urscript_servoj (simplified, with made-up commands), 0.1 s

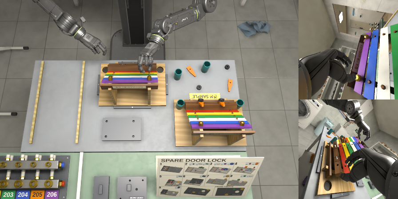R joints 12 65 -43 122 75 -23 -31, 408 -150 149, 26 29 -92, 42 82 37, 30, tips 13 18 105, 20 61 105, 5 61 106, -8 34 56, -18 33 50. L joints 22 32 -41 118 -3 -39 9, 556 71 252, 77 -1 -64, -46 69 -56, 30, tips 13 -18 104, 20 -61 106, 5 -60 105, -9 -34 56, -18 -33 49. Torso joints 822. Base. Camera 1049 79 1246, -34 1 -94, 1 100 0
right: servoj([0.2144, 1.1379, -0.7584, 2.1352, 1.3081, -0.4035, -0.5477])
right: rq_move(160)
right: set_thumb([0.013, 0.018, 0.105])
right: set_index([0.020, 0.061, 0.105])
right: set_middle([0.005, 0.061, 0.106])
right: set_ring([-0.008, 0.034, 0.056])
right: set_little([-0.018, 0.033, 0.050])
left: servoj([0.3814, 0.5629, -0.7110, 2.0667, -0.0510, -0.6864, 0.1560])
left: rq_move(160)
left: set_thumb([0.013, -0.018, 0.104])
left: set_index([0.020, -0.061, 0.106])
left: set_middle([0.005, -0.060, 0.105])
left: set_ring([-0.009, -0.034, 0.056])
left: set_little([-0.018, -0.033, 0.049])
set_torso([0.822])
set_base([0.000, 0.000, 0.0000])

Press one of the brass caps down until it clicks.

right: servoj([0.2890, 1.0174, -0.8495, 2.0883, 1.4690, -0.4369, -0.9044])
right: rq_move(161)
right: set_index([0.020, 0.060, 0.105])
right: set_middle([0.005, 0.061, 0.105])
right: set_ring([-0.009, 0.033, 0.055])
right: set_little([-0.018, 0.033, 0.049])
left: servoj([0.5163, 0.6363, -0.8185, 2.0281, 0.0999, -0.6775, 0.0491])
left: rq_move(161)
left: set_little([-0.018, -0.034, 0.049])
set_base([0.000, 0.000, 0.0004])
